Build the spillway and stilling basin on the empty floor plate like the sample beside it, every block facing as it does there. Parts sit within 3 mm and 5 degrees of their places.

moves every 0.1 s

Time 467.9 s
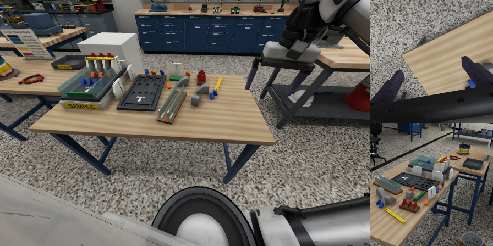C548 R565554335500600499405500530110e581530254 E517548

R500500500500500500460
R496496506500500500460
R490489515500500500460
R480487528
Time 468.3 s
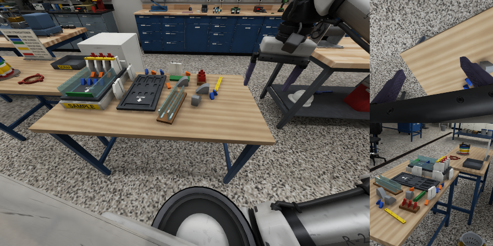C548 R562551340500600499405500530098e580529257 E517548

R472490541500501500460
R466494550
R464497553500502500500
R463499553
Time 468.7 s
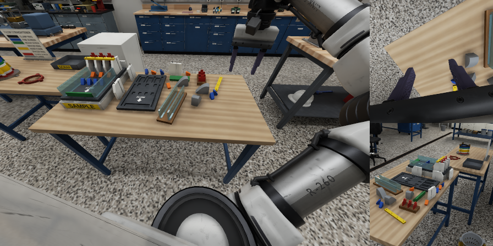C548 R548549361500600498405500532065e571525278 E517548

R463500553501501500500
R464502554501502500500
R464505554
R465514552501502500500
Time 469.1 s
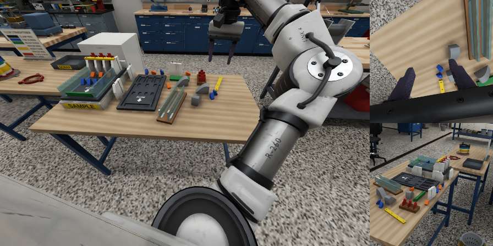C548 R532550384500600499406500534065e556526302 E517548

R466524549
R471536543501502500500
R476546537
R482555529501501500500
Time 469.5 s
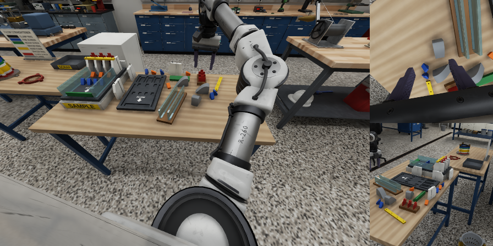C548 R521566402500600499407500536065e542534317 E517548

R486560521501502500500
R491560514e506524508
R494557509
R497550505500501500500
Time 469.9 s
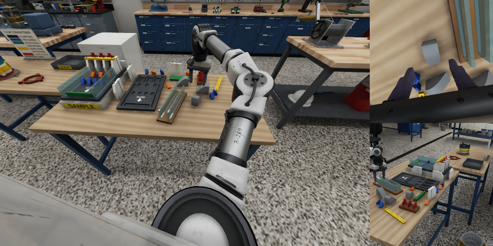C548 R517592407500600500408500538065e543545322 E517548

R499542503
R500531501
R500521500
R500511500501500500500
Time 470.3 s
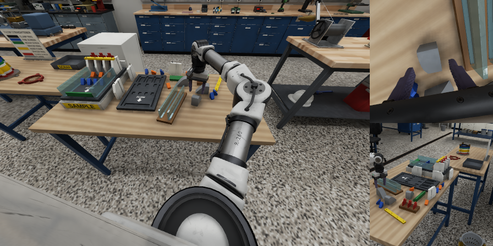C548 R517604408500600500408500539065e546552323 E517548

hold
R500500500
hold
hold
R501505500
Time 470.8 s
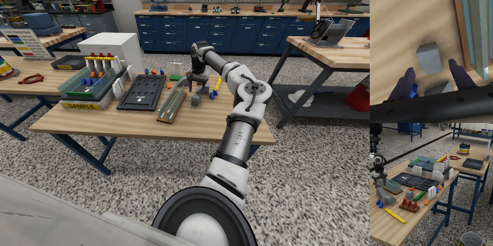C548 R517604408500600500408500539065e546552322 E517548

R502514501
R502520501
R501521500
R500518499
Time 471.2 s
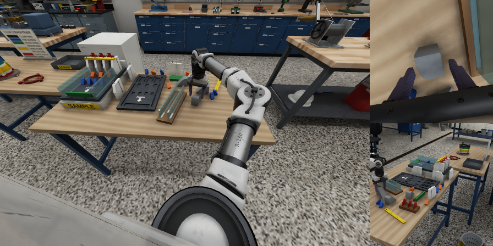C548 R517612408500600500408500539065e547556323 E517548

R500514500
R501508500
hold
R500500500
R499499500500500500460
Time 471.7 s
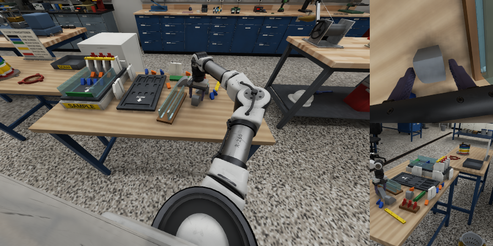C548 R518615408500600500408500539065e548557323 E517548

R499500500500500500460
R500500500500500500460
hold
R500500500500500500460
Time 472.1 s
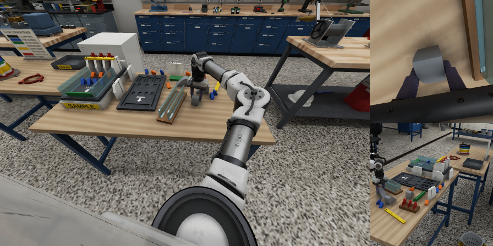C548 R517615408500600500408500539044e548557323 E517548

R500500500500500500490
R500498500500500500490
R500494500500500500490
R500488500
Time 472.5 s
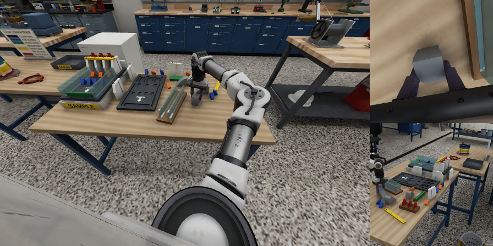C548 R517614408500600500408500539044e548557323 E517548

R500486500
R500487500
R500492500
hold
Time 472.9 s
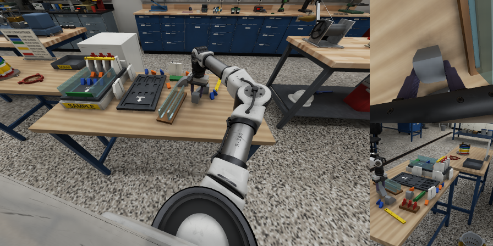C548 R517610408500600500408500539044e547555322 E517548

hold
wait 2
R500486499500513500500
R500473498500528500500
R500466496500537500500
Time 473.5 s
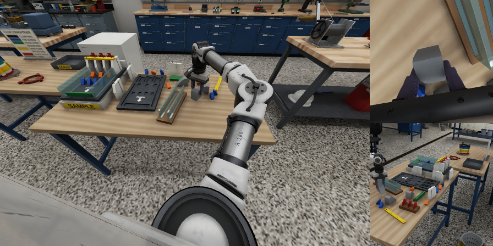C548 R517603407500600500422500562044e547552322 E517548

R500468494500541500500
R500470492500543501500
R499473489500544501500
R499477486500544500500e504479489
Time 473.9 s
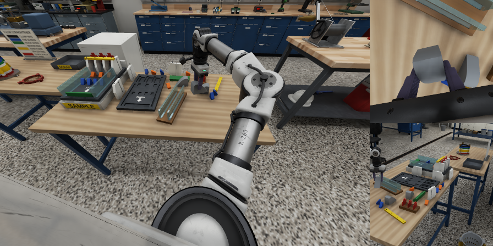C548 R517590403500600500475500597044e547544319 E517548

R499480484499544500500e505478486
R499483481499544500500e510488487
R499487479500543500500e515495487
R500491477500544500500e518499486
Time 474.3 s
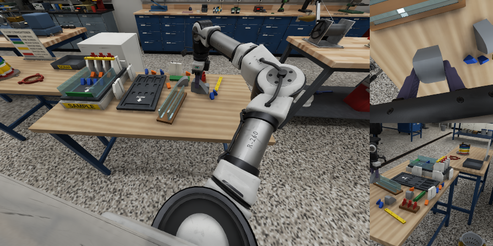C548 R517584395501600500539499592044e551538313 E517548

R499493476500544501500e518498485
R499496475500544501500e518501486
R499498475499544500500e515497485
R499500474499544500500e516500485
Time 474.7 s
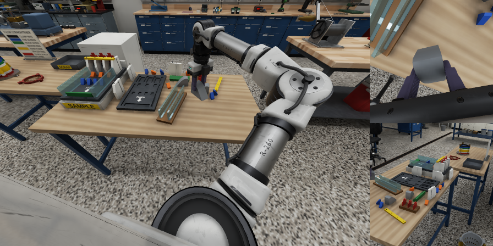C548 R516583384500600500587500549044e559537307 E517548

R498500472500544500500e517500483
R499503470500544501500e519505483
R499505469499543501500e517503483
R499510474499536500500e513500484
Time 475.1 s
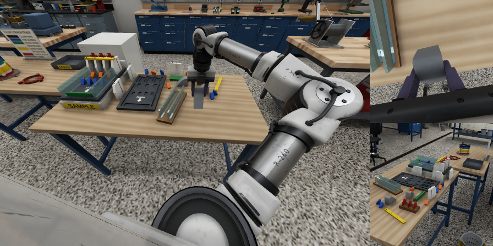C548 R515585371500600500599500488044e566538299 E517548

R499513481499526500500e510504490
R500509490499515500500e507507496
Re502502499
hold
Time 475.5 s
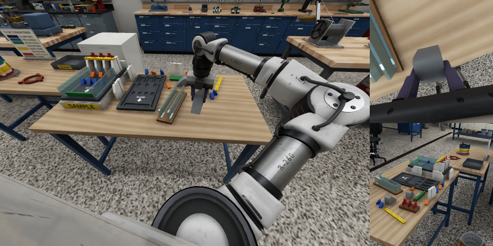C548 R515588367500600499595500470044e569540296 E517548

hold
B501501500
R500500500 B506504502
B512510504
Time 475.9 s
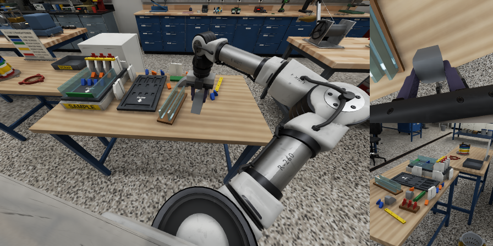C548 R515588368500600500595500470044e570539296 E517548

B518515506
R499500501 B524520508
B529524510
B534529512
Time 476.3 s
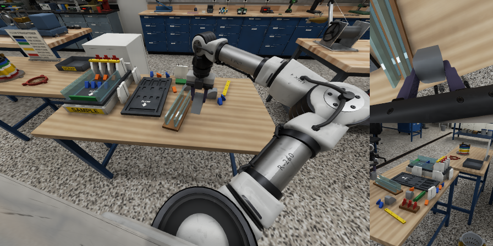C548 R515588368500600500595500470044e570539294 E517548

B539533514
B543536515
B546538516
B549540516
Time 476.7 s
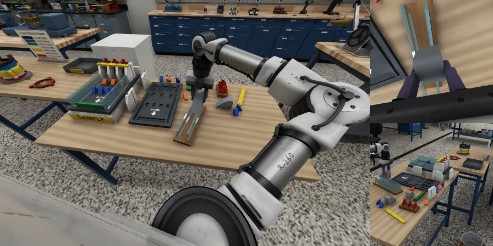C548 R515588368500600499595500470044e571539293 E517548

B551542517
B552544518
B552544519
B552544518
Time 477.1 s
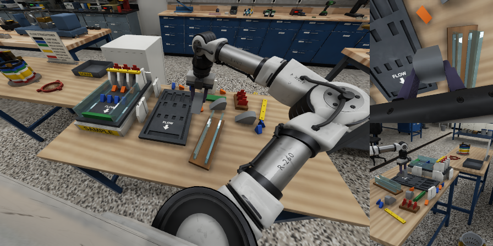C548 R515588367500600499595499470044e571539292 E517548

B551543517
B549542517
B547540517
B544537516
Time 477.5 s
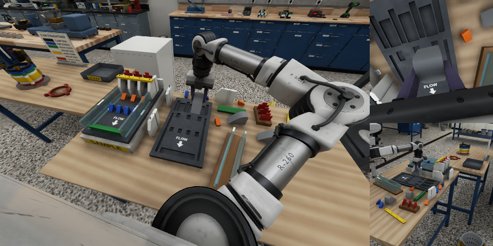C548 R515588367500600499595499470044e571539293 E517548

B541533514
B536530512
B532526511
B526522509
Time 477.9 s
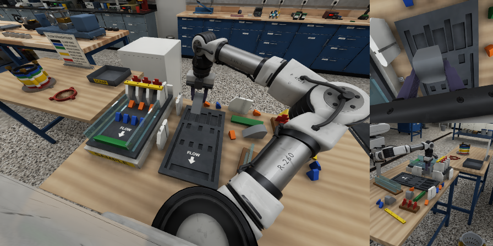C548 R515588367501600499595499470044e570539294 E517548

B521517507
B515512505
B509507503
hold
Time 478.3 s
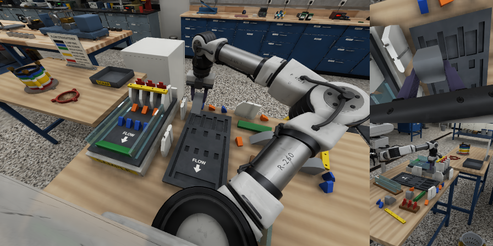C548 R515588367500600499595499470044e569539296 E517548

hold
hold
E488502
E462505
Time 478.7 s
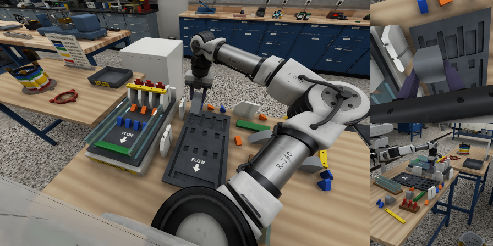C548 R512588368500600499596499472044e568539298 E515548

E431509
E410512
E409512
E430509
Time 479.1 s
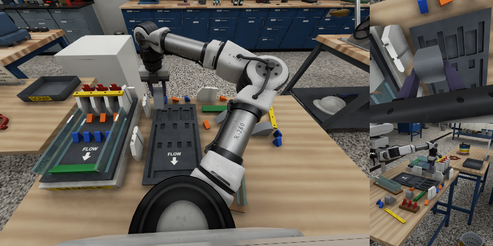C551 R463587365501600500600499507044e540538319 E495551

hold
hold
hold
hold
hold
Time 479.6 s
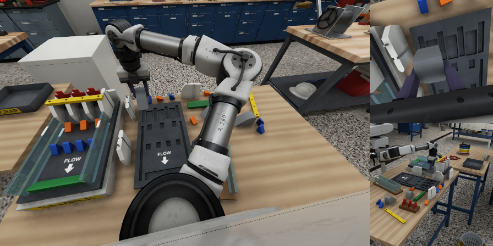C551 R450587362501600500599499517044e531538323 E490552

hold
hold
R503508499
R505517499
R505526500
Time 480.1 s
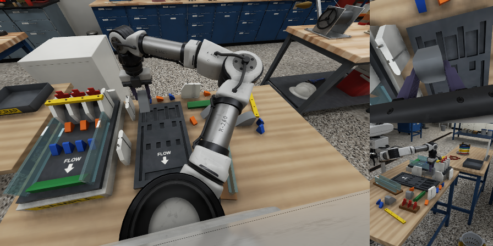C551 R451592361501600500599499517044e532540323 E490552

R502530500500501500500
R500528500
R500521500
R500513500
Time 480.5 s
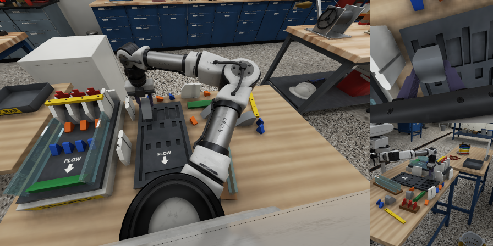C551 R452603361501600500599499516044e534545324 E490552

R500507499500500501500
R500503500
R501501500
R500500500
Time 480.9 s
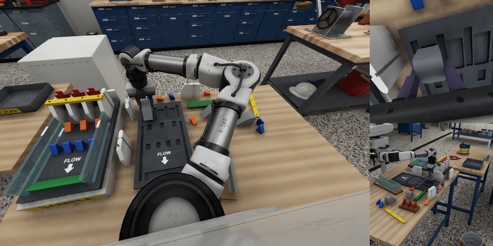C551 R452605361500600500599500516044e534546325 E490552

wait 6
R499499500
hold
R500499500
hold
R500500500
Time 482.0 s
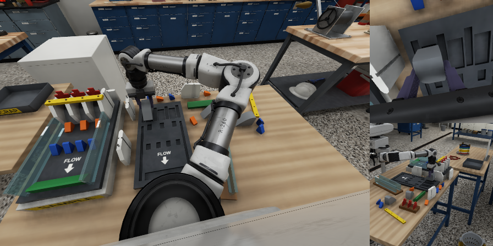C551 R452605361500600500599500516044e534546325 E490552

R500503500500500499500
R500507500
R500508500
R500507500
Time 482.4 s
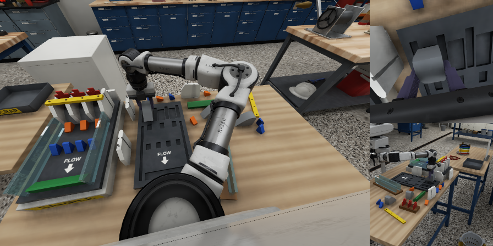C551 R452607362501600500599499516044e534547325 E490552

R500506500
R500506500
R500506500
R500505500
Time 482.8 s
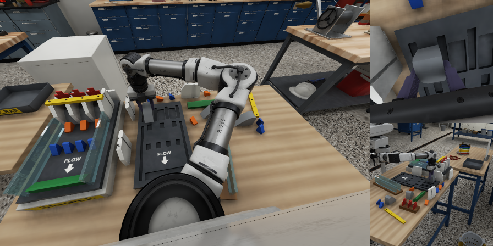C551 R452610362501600500599499516044e534548326 E490552

R500503500
hold
R500500500500500499500
hold
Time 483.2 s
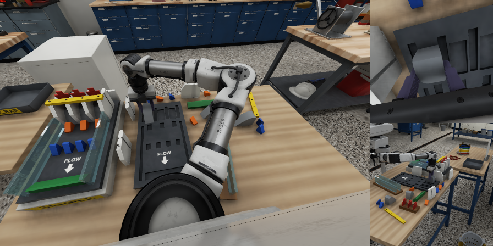C551 R451611362501600500599499516044e533548326 E490552

hold
R500501500500500500510
R500501500500500500506
hold
hold
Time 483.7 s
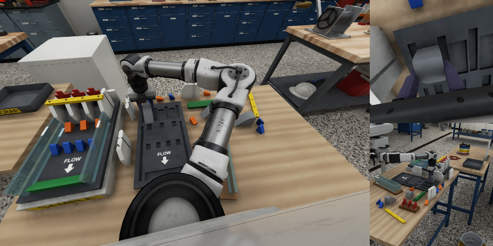C551 R451611362501600500599499516044e533548326 E490552

hold
hold
R500498500
R500488500
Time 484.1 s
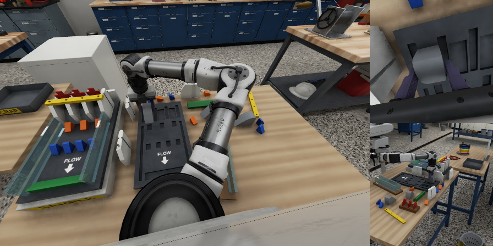C551 R451611362502600500599498516050e533548326 E490552

R500477502
R498474514
R495477528500500500492
R491487543500500501500
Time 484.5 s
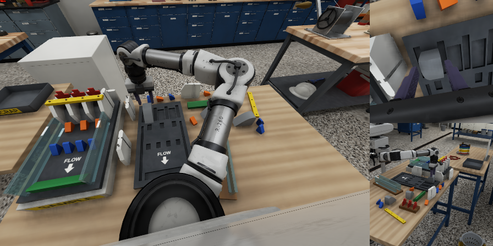C551 R451601368501600500599499516050e530545326 E490552

R490496551
R491502551500500501500
R492505545
R495513530
